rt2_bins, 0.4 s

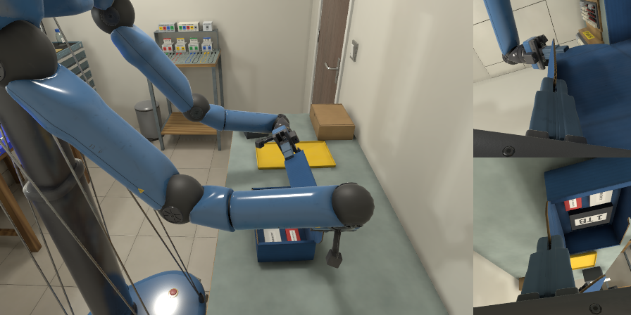R 632 -172 186, 0 57 -82, -100 1 1, 2. L 579 98 208, 6 -100 0, 46 3 -89, 2. Base. Camera 455 -711 745, -4 83 -55, 100 3 -3

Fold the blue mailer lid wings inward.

0 128 128 128 128 128 128 254 137 128 117 132 51 128 253 128 128 128
